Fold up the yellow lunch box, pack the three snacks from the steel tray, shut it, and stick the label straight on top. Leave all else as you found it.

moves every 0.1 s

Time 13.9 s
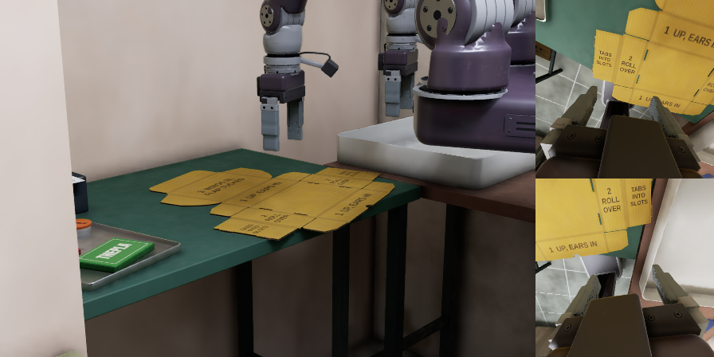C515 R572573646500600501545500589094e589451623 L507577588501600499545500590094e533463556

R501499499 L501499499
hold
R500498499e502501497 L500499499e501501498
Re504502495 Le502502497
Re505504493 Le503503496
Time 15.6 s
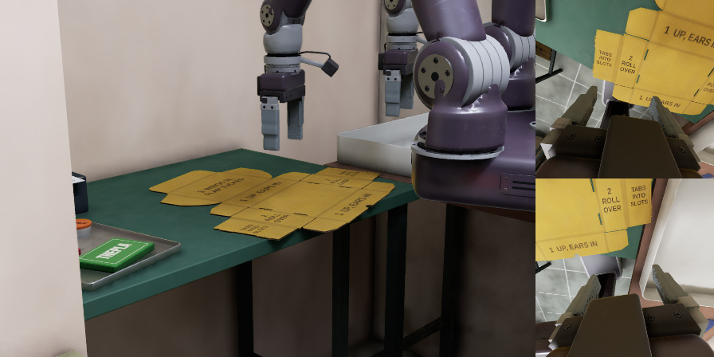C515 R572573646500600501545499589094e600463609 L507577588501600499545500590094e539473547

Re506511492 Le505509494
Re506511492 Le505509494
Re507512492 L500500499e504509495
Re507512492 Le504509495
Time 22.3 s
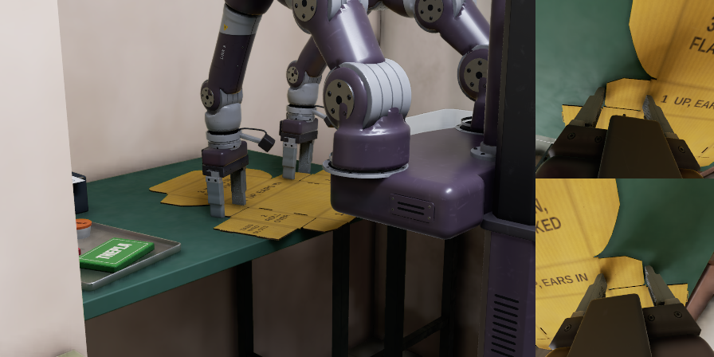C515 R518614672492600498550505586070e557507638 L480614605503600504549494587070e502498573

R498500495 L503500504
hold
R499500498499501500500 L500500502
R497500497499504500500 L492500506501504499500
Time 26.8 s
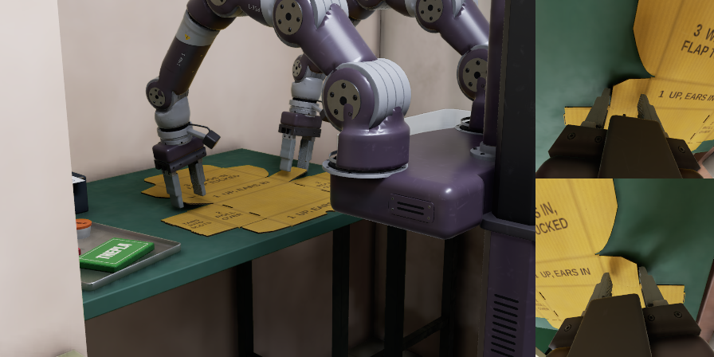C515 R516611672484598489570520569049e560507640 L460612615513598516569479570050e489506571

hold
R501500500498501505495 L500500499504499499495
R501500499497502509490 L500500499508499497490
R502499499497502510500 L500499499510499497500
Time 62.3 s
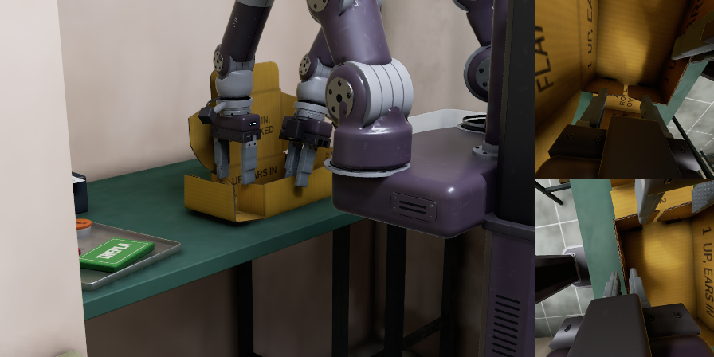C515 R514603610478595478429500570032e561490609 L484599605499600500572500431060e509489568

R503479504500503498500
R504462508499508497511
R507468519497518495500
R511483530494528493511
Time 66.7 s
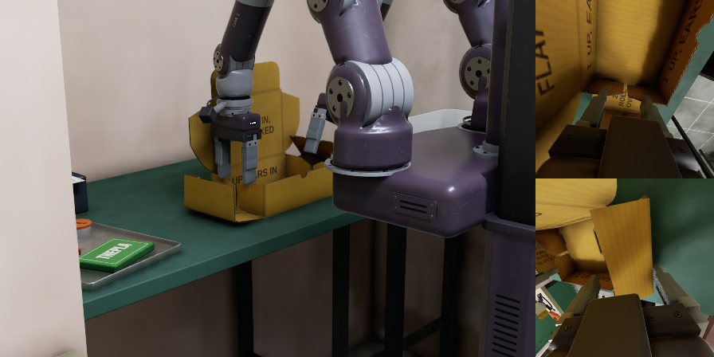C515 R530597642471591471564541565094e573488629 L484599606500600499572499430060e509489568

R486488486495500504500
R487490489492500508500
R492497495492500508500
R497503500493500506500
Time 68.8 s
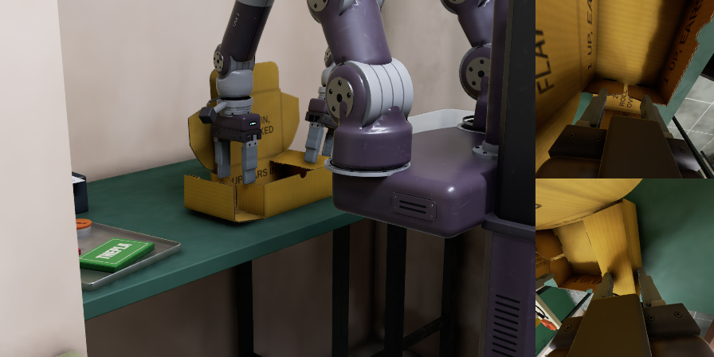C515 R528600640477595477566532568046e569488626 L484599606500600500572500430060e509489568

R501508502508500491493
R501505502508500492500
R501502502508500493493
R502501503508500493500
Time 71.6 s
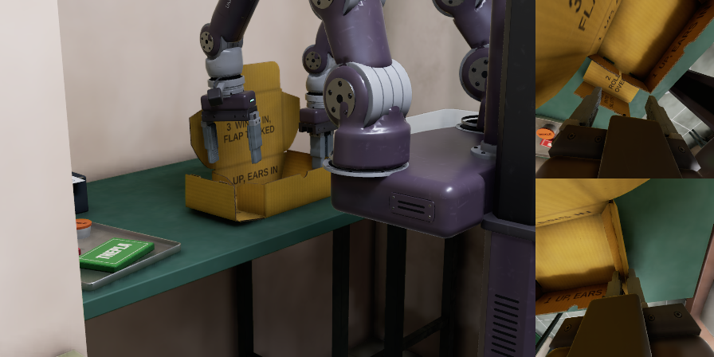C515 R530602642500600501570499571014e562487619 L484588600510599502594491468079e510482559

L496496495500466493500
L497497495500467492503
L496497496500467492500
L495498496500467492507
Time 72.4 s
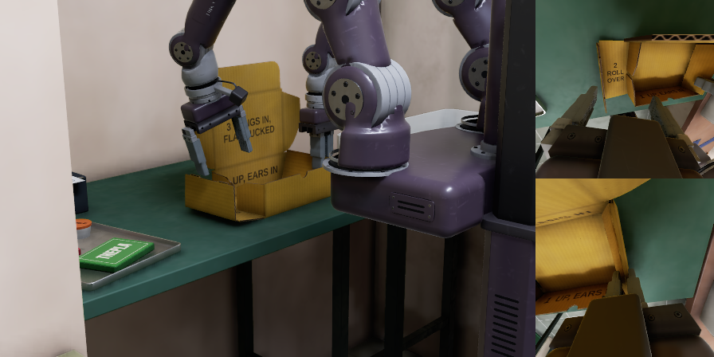C515 R530602642500600501570499571014e562487619 L479588597523595520574469560093e503483554

L495536501504486493500
L497543502503495496500
L499529501502500499500
L501510500
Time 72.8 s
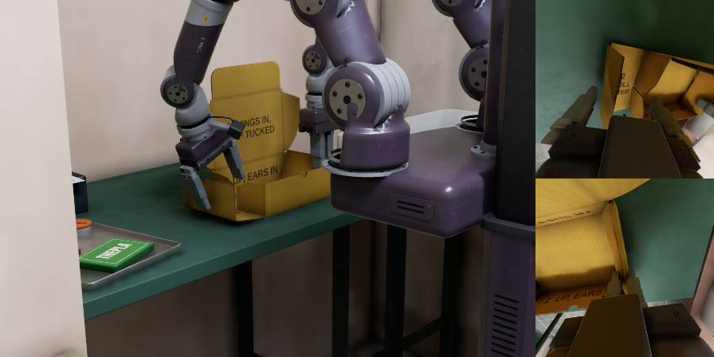C515 R530602642500600501570499571013e562487619 L478603597528592527563461568093e494493558

hold
hold
L501500499500500500500
hold
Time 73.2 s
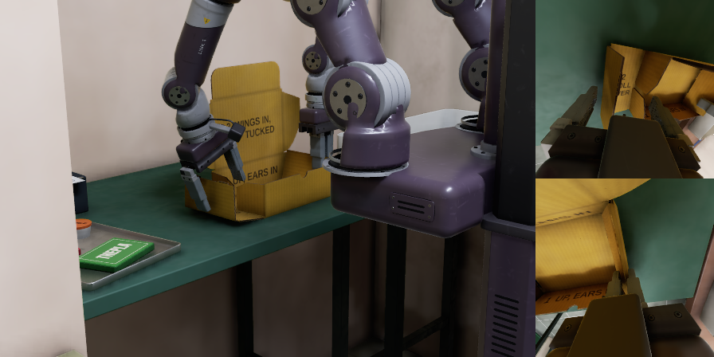C515 R530602642500600501570499571013e562487619 L478603597527592528563461567093e494493558

hold
L500499500
L502500499
L512508493502500499500
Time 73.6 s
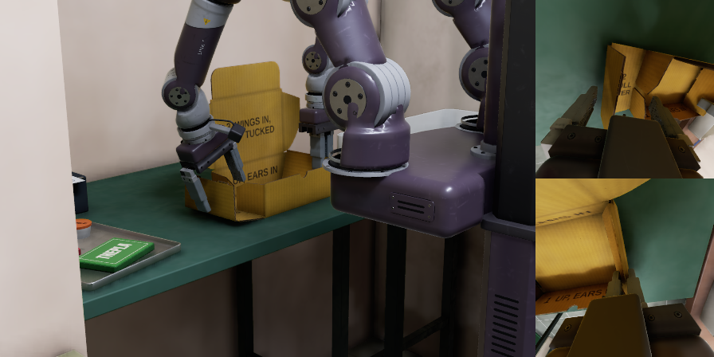C515 R530602642500600501570499571013e562487619 L478604597528592528563461567093e494493558

L521516488503501498500
L517515492
L509508499
L506501503
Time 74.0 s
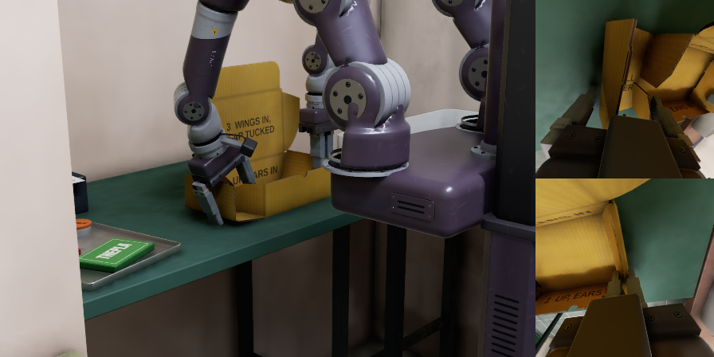C515 R530602642500600501570499571013e562487619 L484609594529591530563459566093e494495557

L506496504500500499500
L505491505
L504487504
L505484505
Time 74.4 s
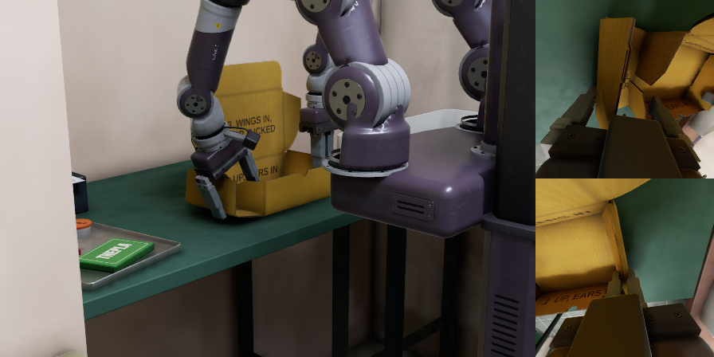C515 R530602643500600500570500571013e562487620 L485605596529591529563459566094e496493558

L508482507
L511481510
L514481514
L516483516
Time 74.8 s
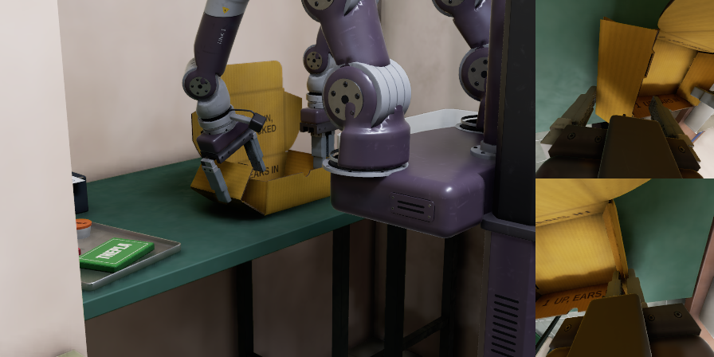C515 R530602643501600501570499571013e563487620 L489598599529592528563460566094e501488557

L517485517503500498500
R499500499500499501504 L514487514506500495500
L511490511509500491500
L505497505509499491500
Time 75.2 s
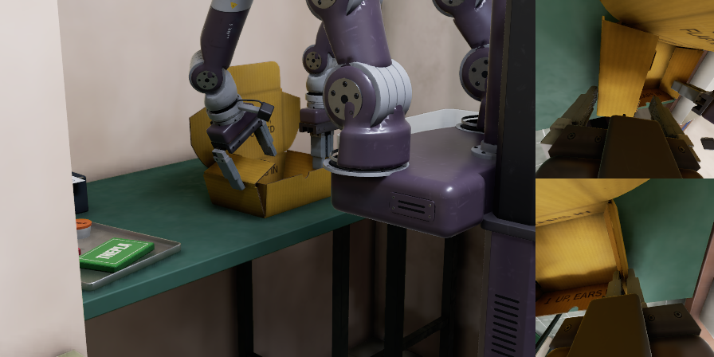C515 R530602643501600501570499571012e562487619 L494594605536586536560449562093e503487557

R500500499500500500500 L500503500507499494463
L499503498504500497500
hold
hold
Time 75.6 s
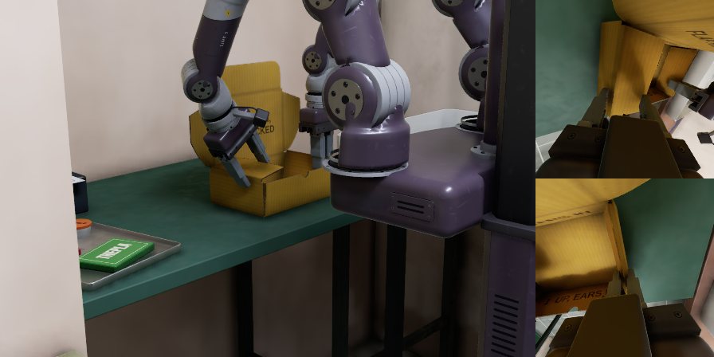C515 R530602642500600500570499571012e562487619 L493595604539583540557444560057e500489556

L501500500
L501501500498500501500
L501502500497500503500
L502504500495500505500
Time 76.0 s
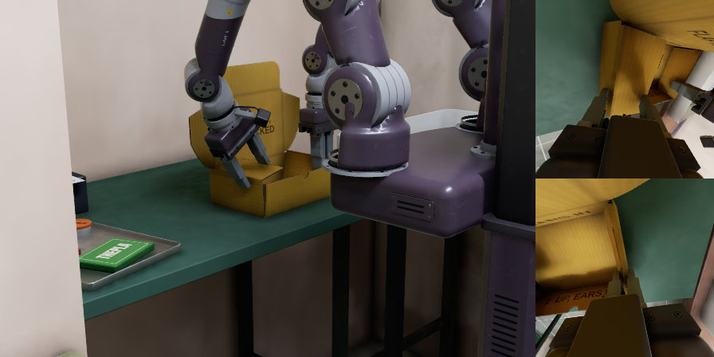C515 R530602642501600501570499571012e562487619 L493596604537585537559448562057e501489557

L501506500494500507496
L501507500493500507500
L501508500492500507500
L500508499492500508500
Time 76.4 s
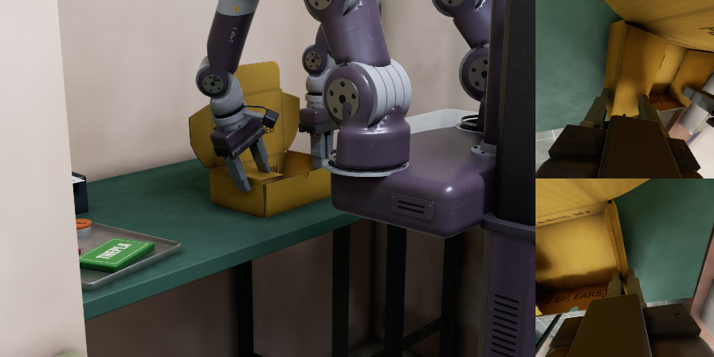C515 R530602642501600501570499571012e562487619 L493599604527592527564462567053e504488560

L499508498492500508493
L499507498492500508500
L499506498492500508492
L498504498492500508500
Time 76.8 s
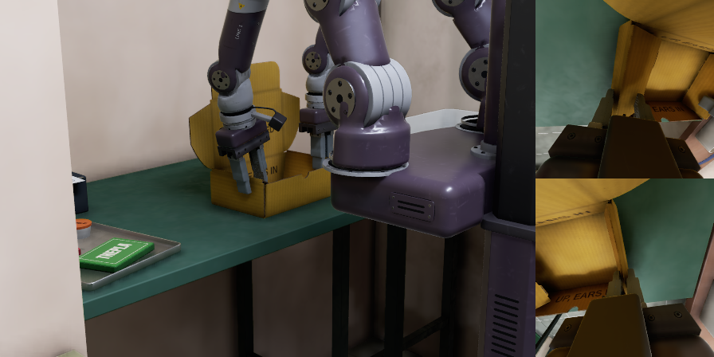C515 R530602642501600501570499571012e562487619 L493602603517597517567476570038e507487564

R500500499 L499501497492500508493
L498500497493500507500
L498499497493500507493
L496499496491504509500
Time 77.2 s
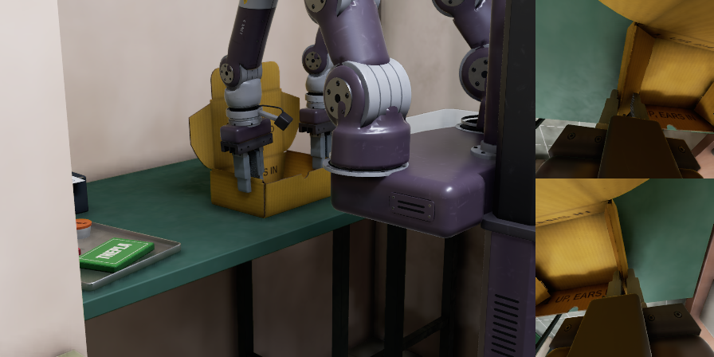C515 R530602642501600501570499571012e562487619 L491602602505600504570494571024e510487567

L495498495489509511508
L494497497490520512500
L493496499491529512521
L494496501493529510500
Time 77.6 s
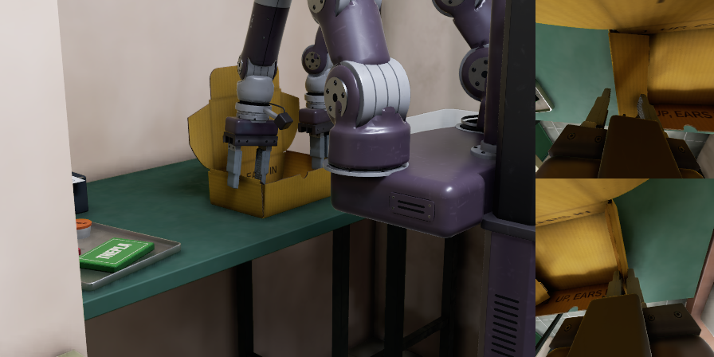C515 R529602642500600500571500571012e562487619 L489601602487599492588515546049e514487570

L496497502494524509506
L496497501495522508500
L497497502495524508508
L497495504495531509500
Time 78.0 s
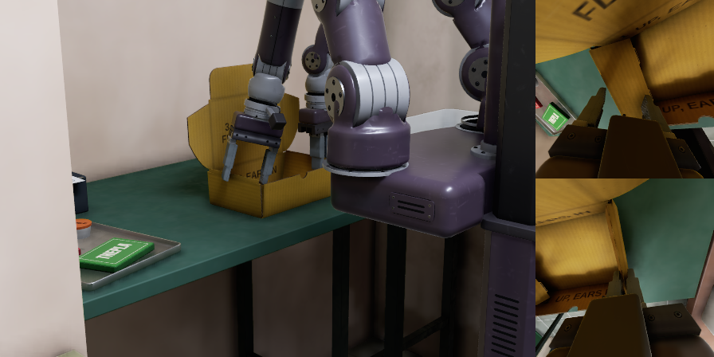C515 R529602642500600500571500571011e562487619 L488600604473596493595527512065e518487572

L497495508496538509515
L499495510497539507500
L501497509497536504509
L500500505496526501500
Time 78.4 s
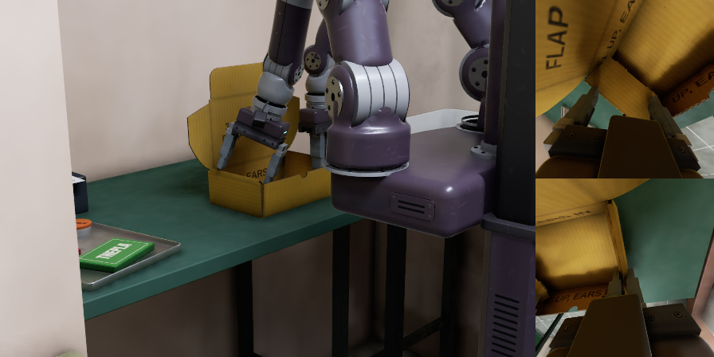C515 R529602642500600500571500571011e562487619 L488598609466594506586534461090e521486570

L499503500495516498500
L497507497495510498500
R503500501501498499500 L496510495496506500500
R504499503503495497500 L496507495497504501500
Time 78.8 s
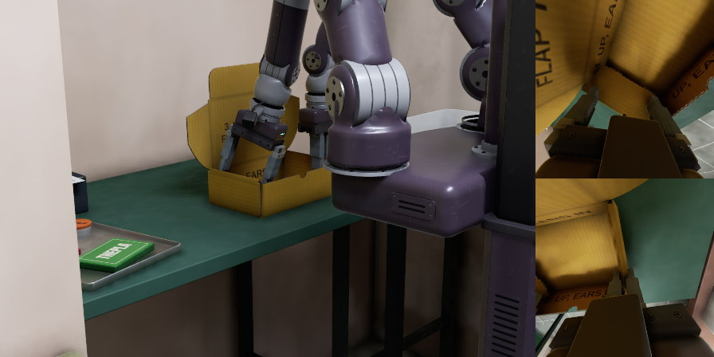C515 R529602642499600501571500571011e562487619 L488600609468595506581530450089e520486571

R504498505505490495522 L497507495
R504497507508478492500
R503497508511469490534
R499496506511469492500
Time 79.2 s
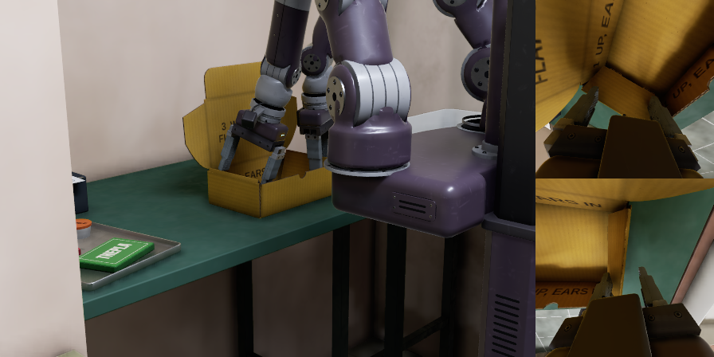C515 R529601645507599513544485588049e560487617 L487600609467594506580531448089e520486571

R497496504510474494507
R498497504509477494500
R497497504509477495507
R495495505510470495500
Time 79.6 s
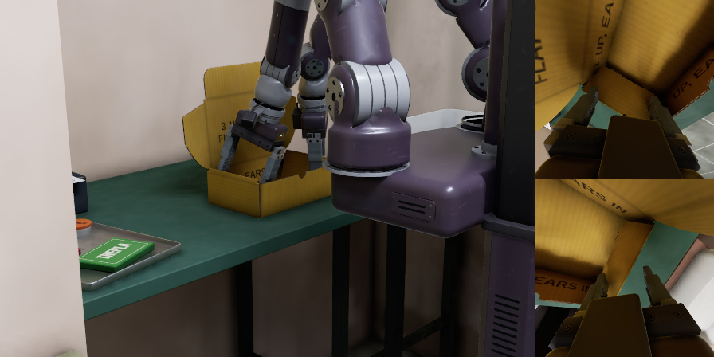C515 R527600646506596526515473595064e559487613 L487600609467594506580531448089e520486571

R491494504510462496516
R491495502507460496500
R491497499504464496509
R496500500501474495500
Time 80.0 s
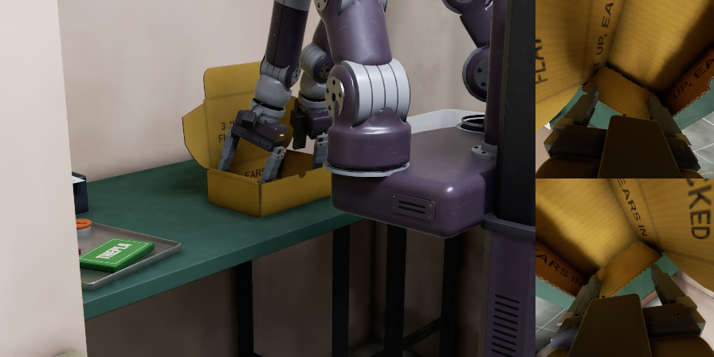C515 R522598646492593535460465585090e561486610 L487600609467594507580531448089e520486571

R501503502499483494500
R504505504499488494500 L497504494498501498500
R508506506500491494500 L496502492498502498500
R510506509502492494500 L495503491496503500500
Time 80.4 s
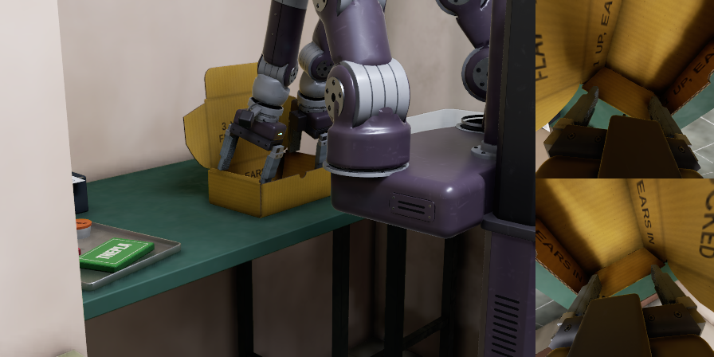C515 R521599646492595531447470579090e560485611 L487599609470595507580530447090e519486571

R511506510504493494500 L494505491495504502500
R512507510 L493506490495504503500
R511508510504496495500 L493508490495503503500
R511508510
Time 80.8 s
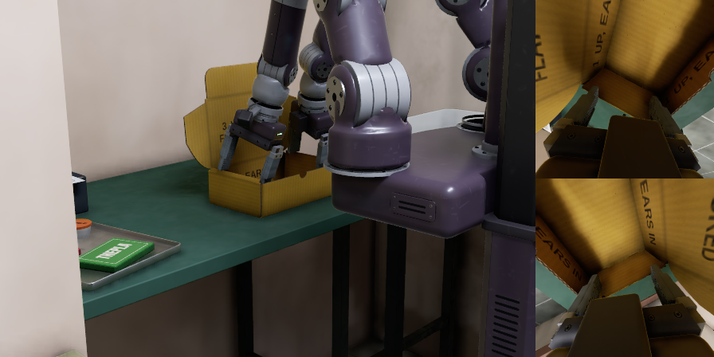C515 R522599646492595531445470578090e560486612 L487600609469595507579529446090e519486571

hold
hold
hold
hold
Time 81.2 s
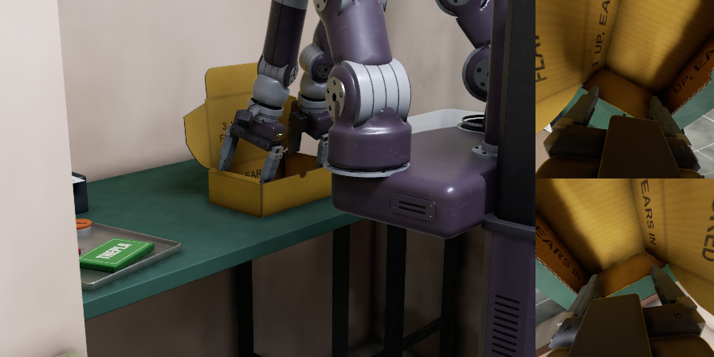C515 R522599646492595531445470578090e560486612 L487600609469595507578530445090e519486571

hold
hold
hold
hold
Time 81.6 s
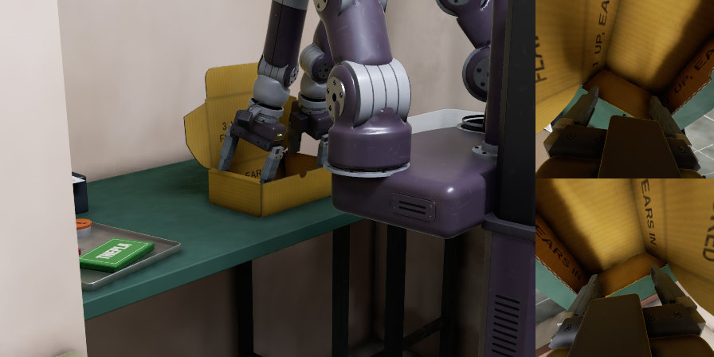C515 R522600646492595531444470577090e560486612 L487600609469595508578530445090e519486571

hold
hold
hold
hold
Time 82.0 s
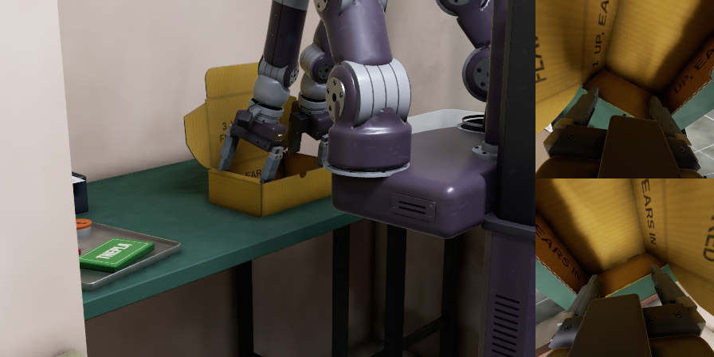C515 R522600646492595531444469577090e560486612 L487600609469595508577530444090e519486571

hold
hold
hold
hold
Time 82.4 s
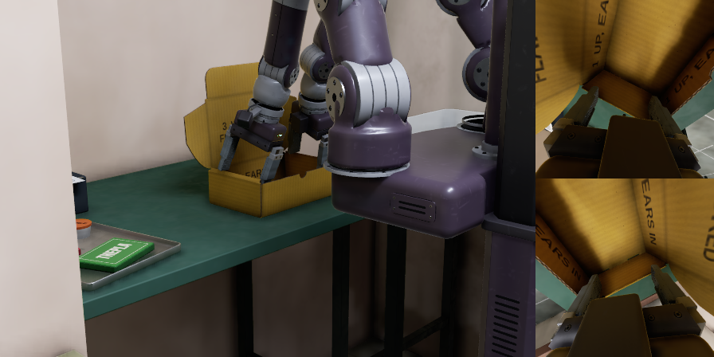C515 R522600646492595531444469577090e560486612 L487600609468595508577530444090e519486571

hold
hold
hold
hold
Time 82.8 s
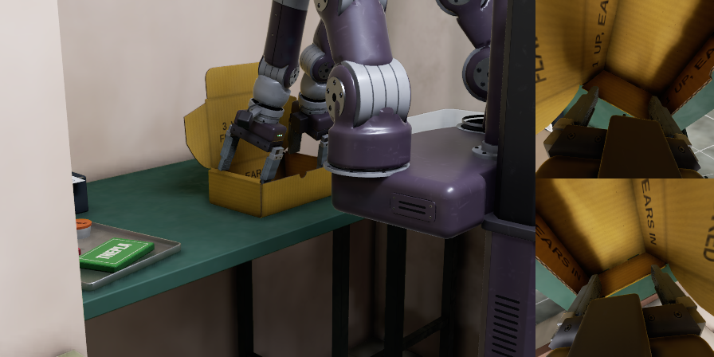C515 R522600646492595531444469577090e560486612 L487600609468594508577531444090e519486571

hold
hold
R509510508503499495500 L493511490495501501500
R508514507503500495500 L493515489495502501500
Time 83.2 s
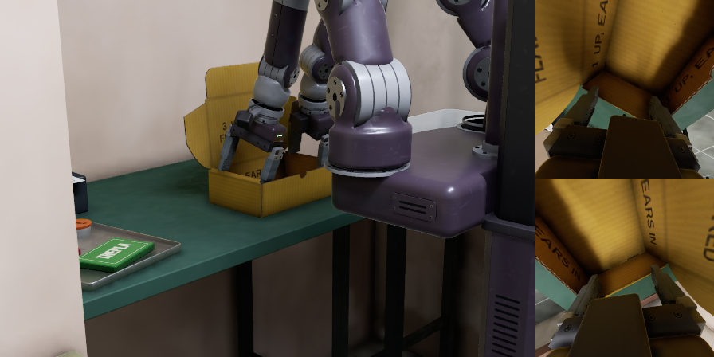C515 R522600646492594532444469577090e559486612 L487600609468594508576531443090e519486571

R508517507503500495500 L493517489
R508520507 L493520489
R508522507 L493523490
R508523507 L493525490
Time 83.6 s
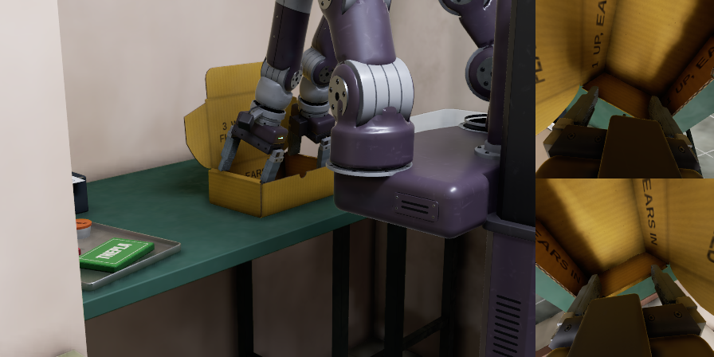C515 R522601646492594534445468577090e558488612 L487600609466594509575533443090e519487571

R508522507500500496500
R507521507 L494523490494498497500
R507520506499501495500
R506518505 L495520491493496495500
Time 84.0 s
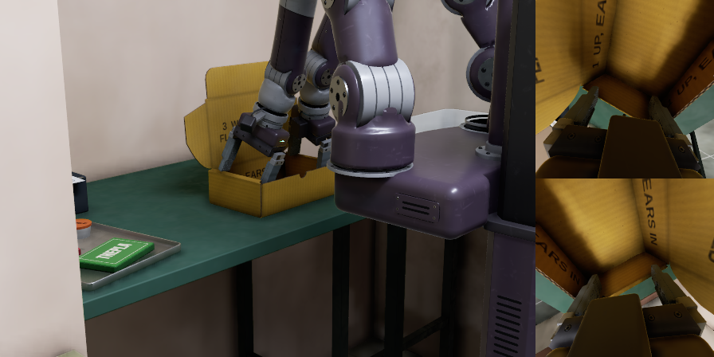C515 R522601646492593537445465576091e558489611 L487601609462592510573537442090e520489571

R505515504497503496500 L497517492494495494500
R504512502497505496500 L498514494495493494500
R502510500497509496500 L500512495495490495500
R501508499497511497500 L501511496496488496500
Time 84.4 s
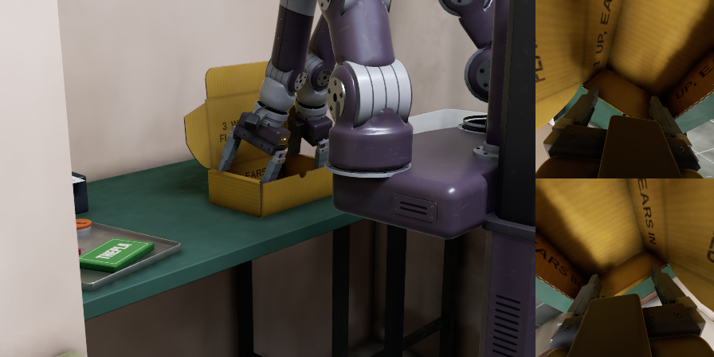C515 R521601646495592538451465580090e557489610 L487601609462592506578536449090e521488572

R502508499497508498500 L501510496
R503508500 L501510495497496495500
hold
R503508500497502498500
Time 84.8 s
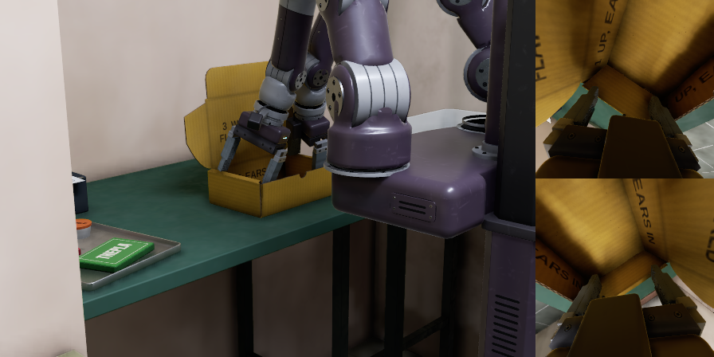C515 R521601645497592538454465581090e557489610 L487601610462593504581535453090e521488573

hold
R504508501 L500509495
R504508501497498498500 L498502495497502496500
R505508502497496497500 L496495495497505496500
R506508503496495497500 L494495495497506496500
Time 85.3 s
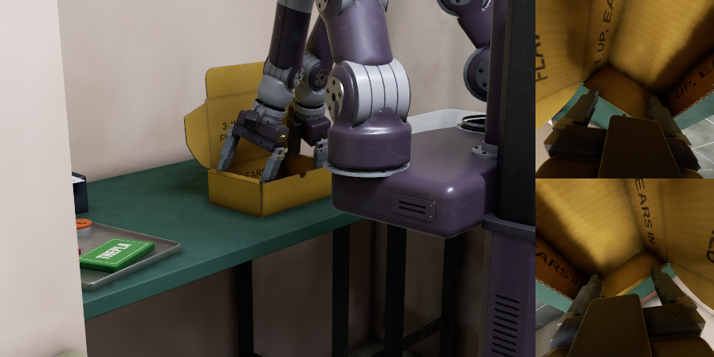C515 R521601646496592538451465580090e557489610 L486600609465593504580532449089e520487572

R507508504496495497500 L494498495498506497500
R508509505497496498500 L495501494498506499500
R509510506497497497500 L495501493498505500500
R509510506498497496500 L495503493497505500500
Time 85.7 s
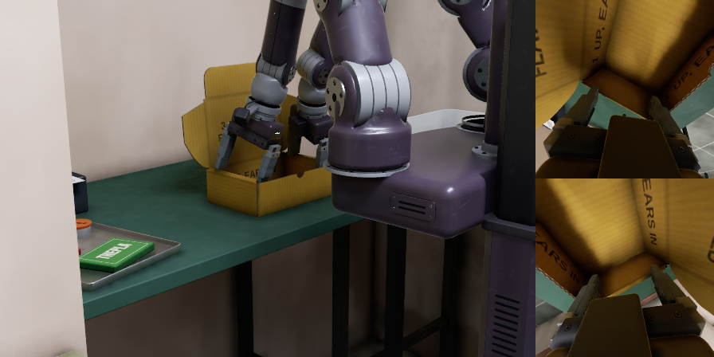C515 R521601646493593535447467578090e559488611 L485599608468595507577530443090e519486570

L495505493
L495506494496505502500
L496507494496506502500
L495508494
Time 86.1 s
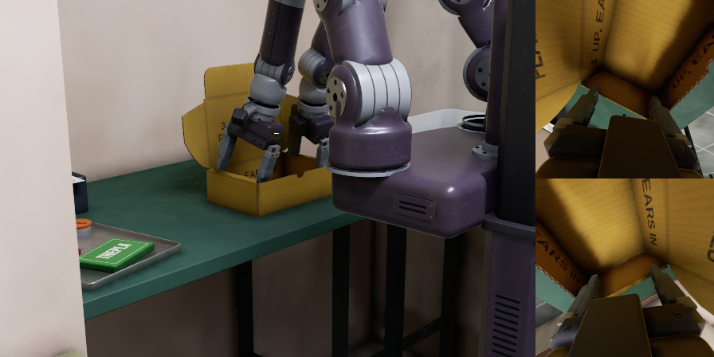C515 R521601646492594534447467578090e559488611 L486599609470595508575529440089e518486570

L495507494496504502500
hold
hold
hold
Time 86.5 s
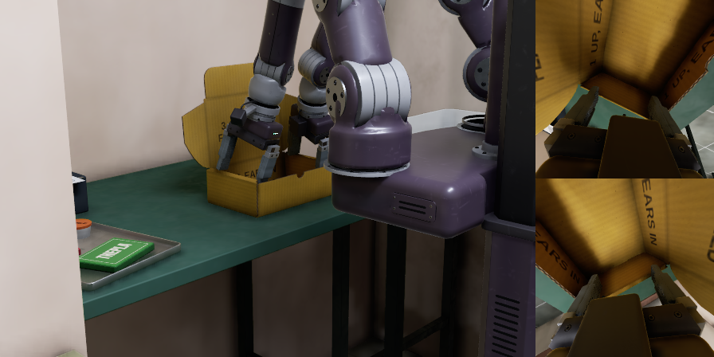C515 R521601646492594534447467578090e559487611 L486599609471595508574528439089e518486571

hold
hold
hold
L495506494
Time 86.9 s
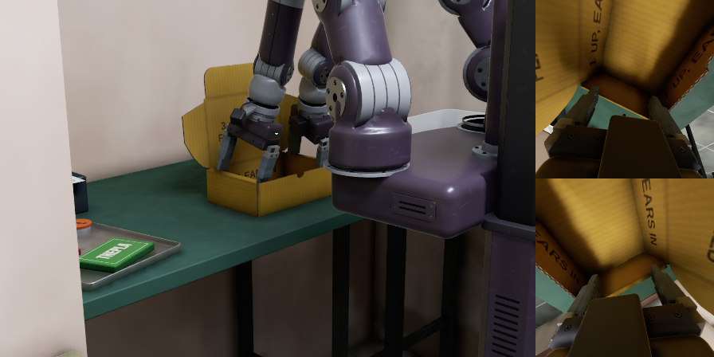C515 R521601646492594535447467578090e559488611 L486599608470595508574528439089e518486571

hold
hold
hold
hold
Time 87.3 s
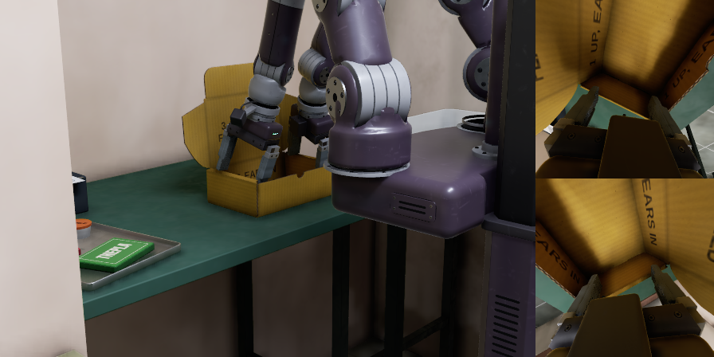C515 R521601646492594535447467578090e559488611 L486599608470595508574528439089e518486571

hold
hold
L495510494
L495514494
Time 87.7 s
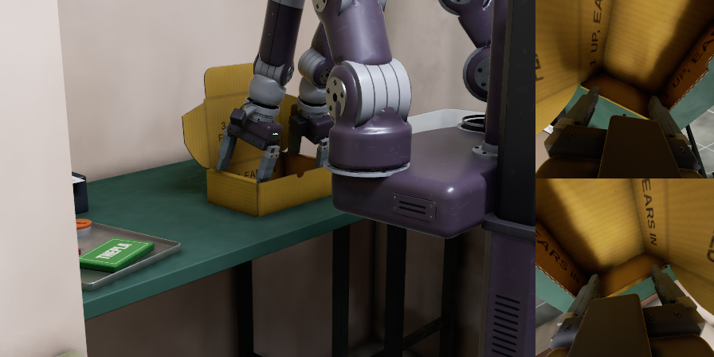C515 R521601646492594534447467578090e559488611 L486600608470595508574528439089e518486571

L495517494
L494518494
L494520494497501501500
L494521494497500501500
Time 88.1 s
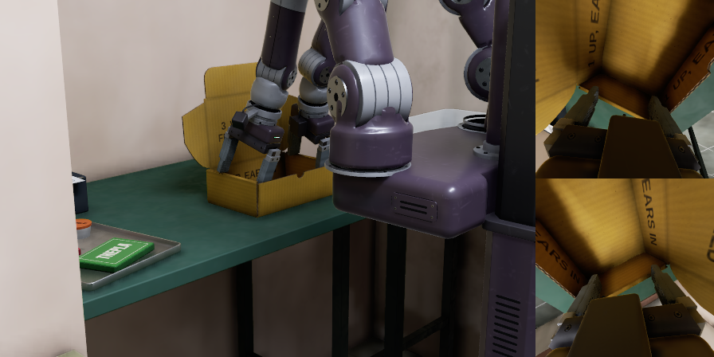C515 R521601646492594534447467578090e558488611 L486601609468594508573530439089e518487571

L495521494
L495521494
R508510505500499494500 L495520495496498498500
R507510504500500494500 L496518495496497498500
